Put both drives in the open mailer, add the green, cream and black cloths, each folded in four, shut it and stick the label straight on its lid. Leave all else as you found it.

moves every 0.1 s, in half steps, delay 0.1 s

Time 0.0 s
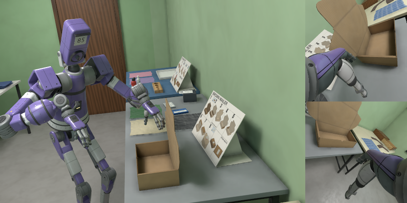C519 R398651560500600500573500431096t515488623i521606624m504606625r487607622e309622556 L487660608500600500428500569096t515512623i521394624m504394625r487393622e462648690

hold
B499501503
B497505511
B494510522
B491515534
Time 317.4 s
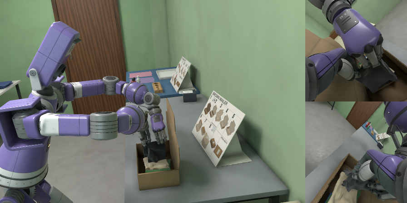C519 R476663555514599503492498600000t514538624i521550625m503549625r487547621e449594463 L495663557514599500491501600000t515464625i521450626m505450625r487453622e433601625

R502520462 L504522461e515510471
R503526463 L503526463
R504526465 L503526463
R503530463 L501530464
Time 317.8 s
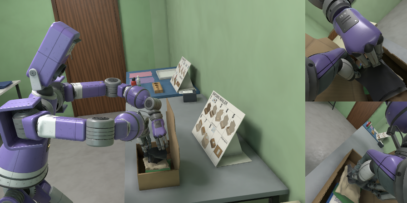C519 R476667547514599503492498600000t514538624i521550625m503549625r487547621e447597457 L496667549514599500491501600000t515464625i521450626m505450625r487453622e436604619

R503528463 L501528464
R504528465 L502528466
R504528465 L504528465
R504528465 L504526465
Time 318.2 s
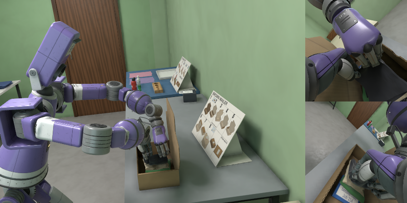C519 R477673540514599503492498600000t514538624i521550625m503549625r487547621e444601452 L497673542514599500492501600000t515464625i521450626m505450625r487453622e438607613

R501526469 L503526468
R501522473 L504522474
R502518479 L502518479
R502512486 L501512487e505500487
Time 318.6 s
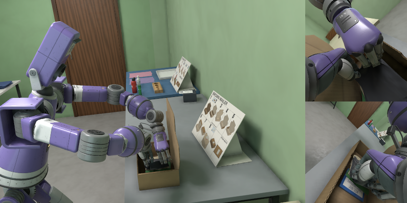C519 R477678534514599503492498600000t514538624i521550625m503549625r487547621e442604449 L497678536514599500491501600000t515464625i521450626m505450625r487453622e440610608

R501506493 L499506494
hold
hold
hold
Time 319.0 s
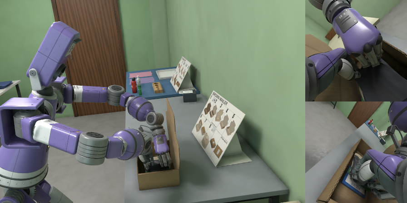C519 R478679532514599503492498600000t514538624i521550625m503549625r487547621e441605448 L497679534514599500491501600000t515464625i521450626m505450625r487453622e440610607

R499504498 L501504497
R501508497e503494503 L501508497
R500510496e500500500 L500510496
R501508497e500502500 L501508497
Re500504500
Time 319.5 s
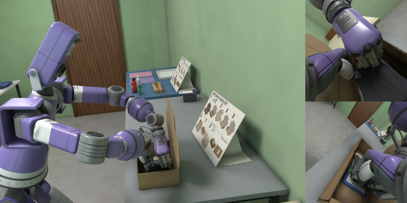C519 R478681532514599503492498600000t514538624i521550625m503549625r487547621e441605448 L497681533514599500491501600000t515464625i521450626m505450625r487453622e440611606

hold
R500500500 L500500500
hold
hold
R501500497t504530486i498480491r500501500 L501500497
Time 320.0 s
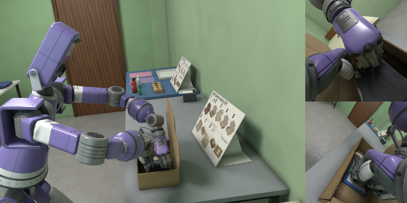C519 R478681532514599503492499600000t514538624i521550625m503549625r487547621e441605448 L497681533514599500491501600000t515464625i521450626m505450625r487453622e440611606

R499498494t503520491i499489495m501498497r500506501 L500498496t502478491i499509496m500502498r500494501
R501498493t502502498i500506499m501511500r499513501 L501498493500502500500t500497498i500494500m499491500r500487501
R501498493t501490500i500516500m501516500r500516501 L500496491t500509500i500485500m499489500r500484500
R501498493t501487501i499517501m500513500r501511500 L500498491t500511500i500483499m499485500
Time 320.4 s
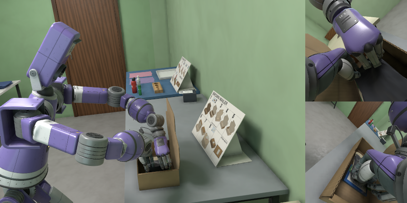C519 R478681531514599503492499600000t514539623i521553625m504555625r487555622e441605447 L498681532514599500492501600002t515463624i521446626m504445625r487445622e441611605

R499496494t500486501i499515500m500511500r501508499 L499496494t500512500i500486499m500488500r500492499
R499496494t500494501i500506500m500505500r500506499 L500498496t500505500i500494500m500494500r500494500
R501496493t500499500i500501499 L502496495i500499500
R501496493 L501496493
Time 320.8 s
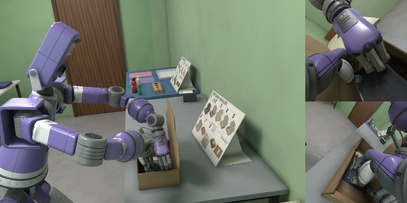C519 R478681529514599503492499600028t515525624i521568625m504568625r488566621e440605446 L498680531514599500492501600028t515474624i521431625m504432625r487434622e441611604

R502496495i500499500 L501496493i500501500
R500496496 L499496494
R500496496 L500496496
hold
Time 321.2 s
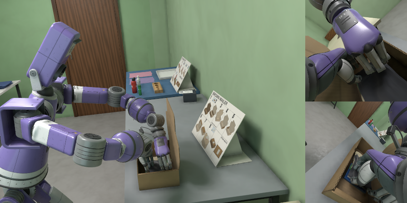C519 R478680528514599503492498600027t515526624i521568625m504568625r487568621e440605445 L498679530514599500492501600027t515474624i521432625m504433625r487432622e441611603

hold
L500500500
hold
R499498498
R499494498 L500494500
R499486498 L500486500
R498478501 L498478501
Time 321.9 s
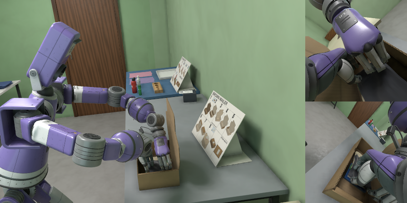C519 R478679528514599503492499600027t515526624i521567625m504568625r487568621e439604445 L498678529514599500492501600027t515474624i521432625m504433625r487432622e441610603

R497470499 L497472503
R496468500 L497468503
R495464498 L498464505
R495464498e497476493 L496466511e498472516
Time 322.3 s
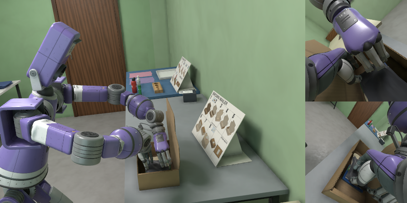C519 R477673527514599503492499600027t515526624i521567625m504568625r487568621e439601443 L497673530514599500492501600027t515474624i521432625m504433625r487432622e441607605

R494466496e497476493 L496466520
R494470496 L494470525
R494478496 L494476525
R497482497 L496482520
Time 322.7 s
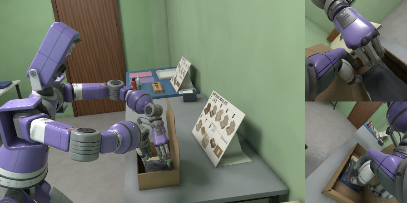C519 R476666527514599503492499600027t515526624i521567625m504568625r487568621e438597441 L496666534514599500492501600027t515474624i521432625m504433625r487432622e440602610

R498488496 L498488514
L499494507
L499498503
hold
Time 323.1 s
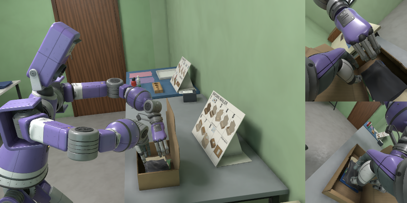C519 R476664526514599503492499600027t515526624i521567625m504568625r487568621e437596440 L496664536514599500492501600027t515474624i521432625m504433625r487432622e440601612

hold
R501488497499502503500t500497500i500503500m500503500r500503500 L499490512500496500500t500502500i500497500m500497500r500497500
R500474496500506504500 L495478524501494502500
R501454493499510507500 L491462539499490503500
R500444491499514512500 L487452548499486503500t500501500
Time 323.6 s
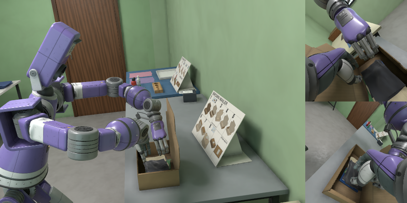C519 R476660526512599502495499600031t515524624i521570625m504570625r487570621e437594440 L495661540513599500490501599031t515476624i521430625m504430625r487430622e438598617

R505434491499516513500e493464494 L485446559499482503500e471460557
R505432491500520515500 L485446564497480503500e466458557
R504436494499524512500 L484456562495476502500
R501446497499526507500 L483468560492472501500
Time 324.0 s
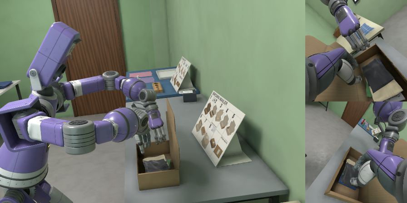C519 R476647524502600501508499600032t515523624i521570625m504571625r487571621e435587438 L492650552512599500476503597032t515476624i521430625m504430625r487429622e431591629

R501454502502528504500 L484476558489468500500
R502456504503530501500 L484478556488466499500
R504458505504532498500 L482480552486466498500
R507462506504532498500 L481484550486466498500
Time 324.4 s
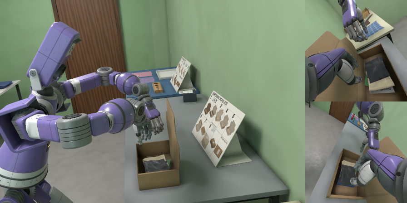C519 R476638524500600501525499597033t515523624i521570625m504571625r487571621e433582437 L489646562512599496458509590032t515476624i521430625m504430625r487429622e423589638

R508466507502532499500e492466501 L484486547486466498500e448486541
R509466509502532499500e497466508 L486486546488464497500
R509466511502530499500e497468508 L486488546488464497500
R511466510504530498500e496472506 L486490546486466498500
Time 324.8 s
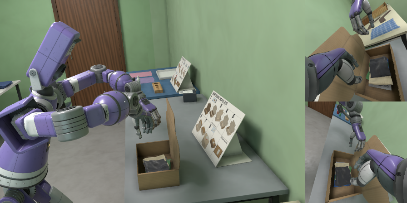C519 R478631525502600503546497589033t515523624i521570625m504571625r487571621e432576437 L486642572516598490437518576032t515476624i521430625m504430625r487429622e412586647

R511468510504530498500e498472510 L490492546485468500500
R512460512503532497500 L495488546483468501500
R513464514505530496500 L495494548480474509500
R517460519506530493500 L498492554475478513500
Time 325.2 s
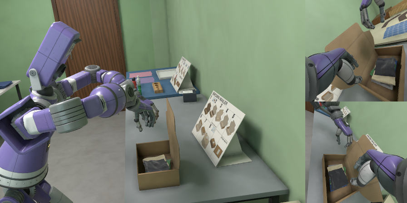C519 R480624528504600504564494576033t515523624i521570625m504571625r487571621e431570439 L484640581520597484422526556032t515476624i521430625m504430625r487429622e402588653

R521458523505530491500 L502490558472480515500
R526454528505530491500 L502492558470480516500
R528456529505530491500 L504494557472480517500
R531458530505530491500 L505494555472480517500
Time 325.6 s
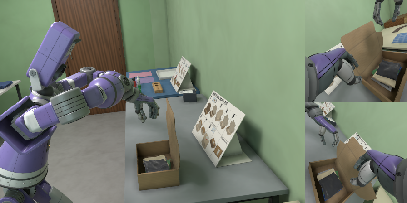C519 R485614533511599507580487559033t515523624i521570625m504571625r487571621e433563446 L483638593513593466411526537032t515476624i521430625m504430625r487429622e392591658

R534460531507530490500e512468545 L506496552472480517500
R532462532507530490500 L507496550472480515500
R530468528505528491500 L507498541472480515500
R532474527505528491500 L509498533472480515500
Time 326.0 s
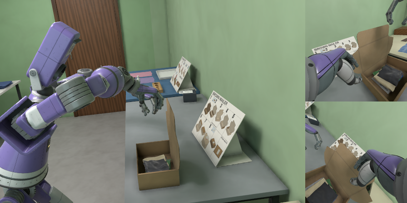C519 R492606539519598507589480540033t515523624i521570625m504571625r487571621e436557455 L485637603509586450404521519032t515476624i521430625m504430625r487429622e388593659

R532482523505526491500 L511502524473480514500
R529488520504522494500 L514502516474478512500
R527492516501518497500 L516502510475474507500
R527494516499514498500 L519502509476472504500
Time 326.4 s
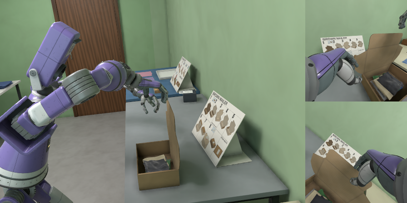C519 R498602543524597507593475525033t515523624i521570625m504571625r487571621e438556462 L487637606509577437401514503032t515476624i521430625m504430625r487429622e388594659

R527496516499510498500 L524504509475472503500
R526496514500510500500e506494532 L529502507475474503500e510496498
R527496512500510500500 L534504507476472504500
R525494513500510500500 L536500506476472504500
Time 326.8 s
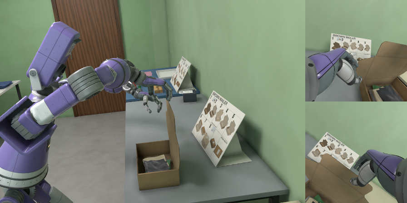C519 R504601547525597504595474516033t515523624i521570625m504571625r487571621e440555471 L493637608522563426403509479032t515476624i521429625m504430625r487429622e389594659

R525498511500510500500 L534504507477474504500
R519498509500508500500 L530502504481478502500
R516500506499506498500 L523502503486482502500
R511500504499504498500 L518500501490488502500
